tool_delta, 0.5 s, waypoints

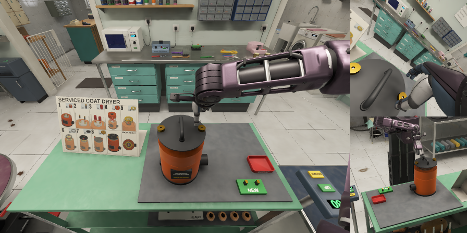R 72 319 361, -1 100 0, 12 1 99, 61, tips 13 2 104, 20 74 106, 5 77 105, -8 34 56, -18 32 51. Base. Camera 653, 0 66 75, 100 0 0

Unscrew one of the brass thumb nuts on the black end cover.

R594488488499500575466t501525498i500486499m500483499r500500499l501501499 B500500500
